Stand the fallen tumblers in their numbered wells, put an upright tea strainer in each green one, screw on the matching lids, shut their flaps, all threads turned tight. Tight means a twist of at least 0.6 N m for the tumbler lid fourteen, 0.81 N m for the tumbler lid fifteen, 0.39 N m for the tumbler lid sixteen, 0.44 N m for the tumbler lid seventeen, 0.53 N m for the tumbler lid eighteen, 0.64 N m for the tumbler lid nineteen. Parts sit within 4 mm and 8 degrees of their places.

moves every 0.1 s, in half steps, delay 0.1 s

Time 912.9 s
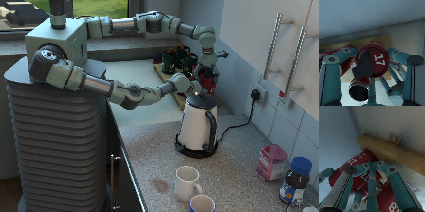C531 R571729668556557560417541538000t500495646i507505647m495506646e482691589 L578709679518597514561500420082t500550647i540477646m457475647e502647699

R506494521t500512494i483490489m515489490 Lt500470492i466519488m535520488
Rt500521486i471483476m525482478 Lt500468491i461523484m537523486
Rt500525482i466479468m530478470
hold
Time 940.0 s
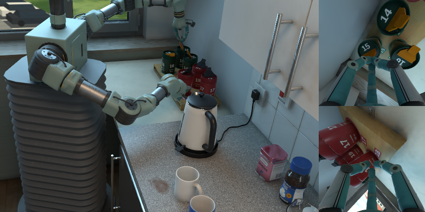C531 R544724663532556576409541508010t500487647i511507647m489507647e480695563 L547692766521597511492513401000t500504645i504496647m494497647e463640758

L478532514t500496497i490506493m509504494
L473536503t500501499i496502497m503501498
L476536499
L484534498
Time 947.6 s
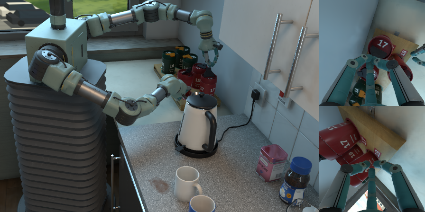C531 R544724663532556577409541508010t500487647i511507647m489507647e480695563 L578693682526597504463513408000t500504646i508499647m500494645e498637709

L492538517t500489493i480507487m510512490
L492538519t500495497i488502494m502508496
L492536513t500499499i494499497m498505499
L495532506m498505499
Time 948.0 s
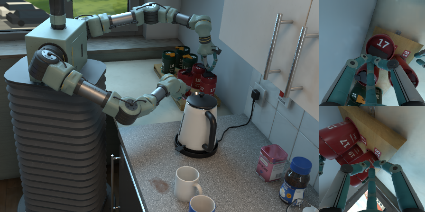C531 R544724663532556576409541508010t500487647i511507647m489507647e480695563 L577700685526597503463513408000t500506646i509498648m497494645e497641713

L496528500t500498498
L496524498
L496524498t500490493i482508488m512511490
L498522500t500480487i471515476m524518478
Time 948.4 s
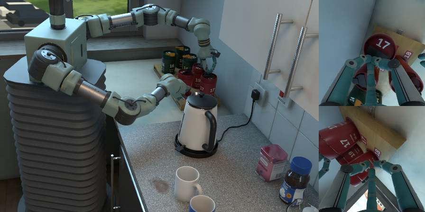C531 R544724663532556576409542508010t500487647i511507647m489507647e480695563 L577703685527596503463513408000t500505644i508496647m496494645e498642713

Lt500476483i466518468m529521471
hold
Lt500478485i466519469m528522473
Lt500478485
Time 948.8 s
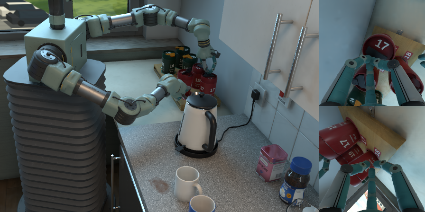C531 R544724663532556576409542508010t500487647i511507647m489507647e480695563 L577703685527596503463513408000t500502643i507497646m498493644e498643713

Lt500503504i497501501m497505503
R498494498 L498516502t500512504i505496501m490498503
R497474488 L498508502i504496500m491499502
R495456469 L498494502t500501503i494502498m499506501
R491458437 L490468501500502502500t500495499i483509491m508510495
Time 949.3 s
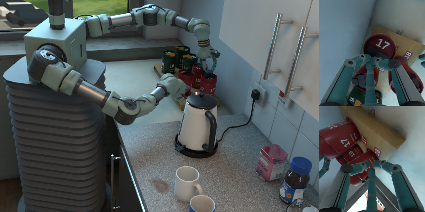C531 R544722662532556577409541508010t500487647i511507647m489507647e481693561 L577703685526596503463513408002t500506643i511494647m495493644e498642713

R484480410 L476446499500506500500t500484491i472516480m521516483
R484514412 L442436497500516500500t500474481i465520468m531520470
R485536436 L408442495502526500500t500475482
R489536471500498500500 L404464497500530500500m529519472
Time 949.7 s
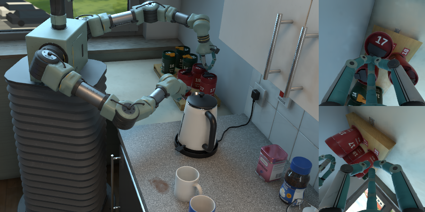C531 R542720648533556576409541508010t500487647i511507647m489506647e477695548 L572695685526597502458513410000t500505645i506497646m496496645e493636721

L439482501500520500500m529519472
hold
hold
Lt500480486i470516475m525517477
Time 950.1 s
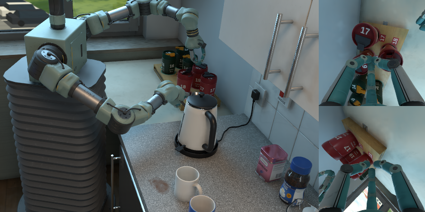C531 R541724646532556577409542508010t500487647i511507647m489506647e476696548 L562692685526596499448513415000t500505645i506498646m496496645e489634727

Lt500486491i477512483m518513485
Lt500492495i484507490m511509492
L494496499t500498498i493502496m503504497
Lt500501499i496500498m500502499
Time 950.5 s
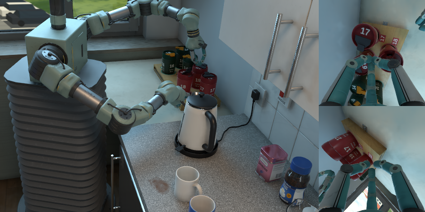C531 R542724646532556577409541508010t500487647i511507647m489506647e476696548 L562692685526597499448513415000t500507645i507497646m496496645e489634727

Li496500498m500502499
L494494497
L478484497500506500500t500500501i498499500m500501501
L460476497500512500500t500500501
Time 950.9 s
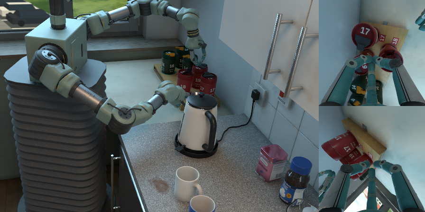C531 R542724646532556577409541508010t500487647i511507647m489506647e476696548 L562692685526597499448513416000t500509645i507497646m494496646e489633728

L442480497500520500500
L436492495500524500500t500498500i498500500m502501500
L449510490500522500500t500497500
L470522484500516500500t500497500i497500500
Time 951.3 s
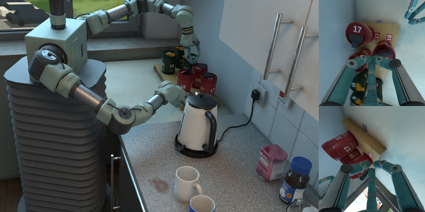C531 R541724646532556577409541508010t500487647i511507647m489506647e476696548 L552690685526597496438513423001t500509646i507496648m493496647e484633735

L495534477500510500500t500499499i496501498m503502498
L507540475t500497498i494503497m505503497
L511540477i494503496
L508538483m505503497
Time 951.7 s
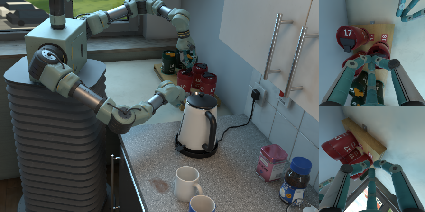C531 R542724646532556577409541508010t500487647i511507647m489506647e476696548 L552696681525597494434513426000t500508646i507496648m494496647e486636733

L503534490i494502497
L501530494
L498526498
L496524502t500491495i486507491m513508492
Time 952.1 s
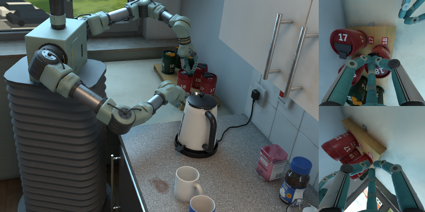C531 R541724646532556577409541508010t500487647i511507647m489506647e476696548 L553702679526596494434513426000t500507646i506496647m494496647e488639732

L496526504t500482489i474515480m524515481
L496526504t500475482i466520467m532520469
Lt500476483m531520470
hold
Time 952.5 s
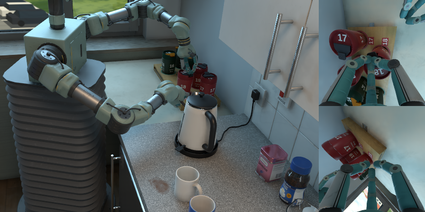C531 R541724646532556577409541508010t500487647i511507647m489506647e476696548 L553703679527596494434514426000t500504644i506496647m496495645e487640733

L498520502i466520468m531521471
hold
hold
R500488500t500494500i505503500m495503500 L496508504t500478485i467519470m530520473
R500476500t500486500i512507500m488507500 L494492503t500486492i476513481m520514484
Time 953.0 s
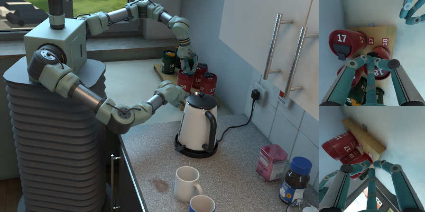C531 R541724645532556577409541508011t500486647i512507647m489507647e476696548 L553703679527596494434514426000t500504644i506497647m497495645e488640733

R500454500t500479500i519511500m481511500 L486466502t500506500i499500495m498501497
R496440500t500475500i523513500m477513500 L472438499t500521502i519489500m479490501
R494436499t500474500i524514500m475514500 L434418494t500532502i525485500m473486501
R492448497t500473500i525514500m475514500 L394420492t500534502i531481502m468482502
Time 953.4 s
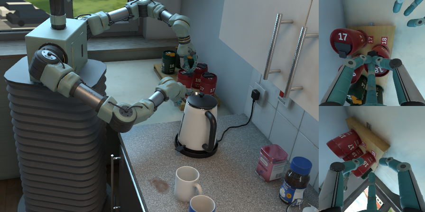C531 R542716646532556577409541508058t500461647i532518647m468518647e478691546 L550697680525597494434513426016t500517645i514493645m487492645e485635735

R494468497t500473500i525514500m475514500 L366430493t500531501i529483501m471483501
Rt500473499i525514499m476514499 L354442495t500528500i527484500m473485500
R498496500t500480500i520512499m480512499 L347460502t500525500i526485500m474485500
Rt500489500 L348476511t500528499i525486499m475486499
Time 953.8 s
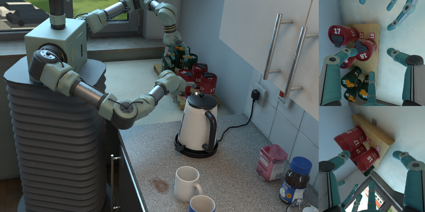C531 R541711646532556576409541508128t500427647i562536647m438535647e479689546 L527685679526596494434514426097t500557647i549472647m452472647e475629744

Rt500494500 L365490533t500518500i518490499m481489499
Rt500496499 L394494548
Rt500498499 L435498541t500506500
Lt500504499i501499500
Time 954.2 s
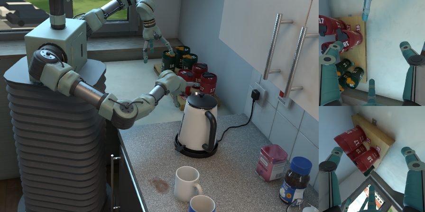C531 R541711646532556577409541508142t500418647i571541646m429541646e479689546 L505683685526596494434514426142t500580647i570460646m429459646e463631755

Lt500501499
L498498496
hold
hold
